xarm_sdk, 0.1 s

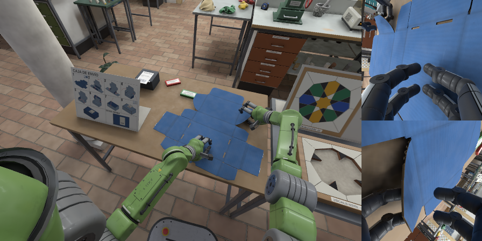R 729 -196 43, 61 49 -62, 18 68 71, 36, tips 18 -29 131, 18 24 130, -18 24 130, -18 -25 131. L 496 -16 29, 69 -42 -59, -64 1 -77, 3, tips 18 9 146, 18 -9 147, -18 -10 147, -18 9 147. Base. Camera 102 17 689, 60 14 -78, 22 -97 0
right.set_servo_cartesian([729.1, -196.3, 43.4, 130.9, 19.3, 144.5])
right.set_gripper_position(245)
right.move_thumb(18.5, -28.7, 131.0)
right.move_index(18.4, 23.6, 130.4)
right.move_middle(-18.4, 23.6, 130.4)
right.move_ring(-18.4, -25.0, 130.7)
left.set_servo_cartesian([495.6, -16.5, 28.8, -127.4, -15.3, -109.9])
left.set_gripper_position(17)
left.move_thumb(18.4, 9.4, 146.4)
left.move_index(18.4, -9.2, 146.7)
left.move_middle(-18.4, -9.5, 146.7)
left.move_ring(-18.4, 9.0, 147.3)
base.move(0.0, 0.0, 0.0)

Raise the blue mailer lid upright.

right.set_servo_cartesian([729.3, -195.4, 41.1, 130.5, 20.3, 145.4])
right.set_gripper_position(218)
right.move_thumb(18.5, -28.3, 130.9)
right.move_index(18.4, 18.6, 130.4)
right.move_middle(-18.4, 18.6, 130.4)
right.move_ring(-18.4, -27.1, 130.6)
left.set_servo_cartesian([491.8, -16.7, 9.6, -127.9, -15.9, -109.8])
left.set_gripper_position(20)
left.move_thumb(18.4, 9.4, 146.7)
left.move_index(18.4, -9.4, 146.8)
left.move_middle(-18.4, -9.4, 147.0)
left.move_ring(-18.4, 51.2, 150.7)
base.move(0.1, 0.0, 0.0)
